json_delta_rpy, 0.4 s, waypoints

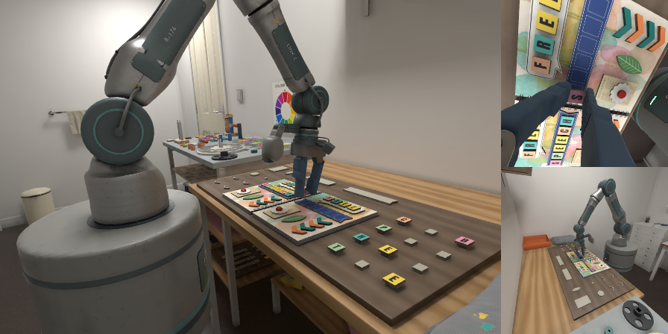R 447 107 61, -16 -5 -99, -94 -29 17, 24. Camera 186 -606 319, 17 96 -23, 98 -19 -7

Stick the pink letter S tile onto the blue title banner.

{"arm": {"position": {"x": 0.6, "y": -1.4, "z": -0.6}, "rotation": {"roll": 0.2, "pitch": 0.0, "yaw": 0.0}, "grip": 0.23}}
